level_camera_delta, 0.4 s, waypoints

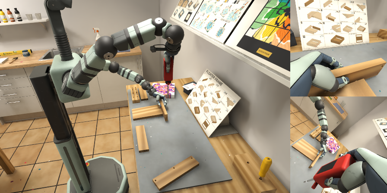R 85 343 800, -3 100 0, 2 0 100, 35, tips 13 13 104, 17 61 105, 4 62 105, -11 60 102. L 77 754 1080, 9 61 -79, -99 -5 -15, 12, tips 13 -26 104, 19 -50 106, 4 -52 104, -11 -53 102. Base. Camera 816, -3 53 85, 100 7 0

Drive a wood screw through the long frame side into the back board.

R497497501500499501485t506552471i499468486m500483494r502491498 L500437501506500468488t504473488i498516493m500507498r501503499 B500500500
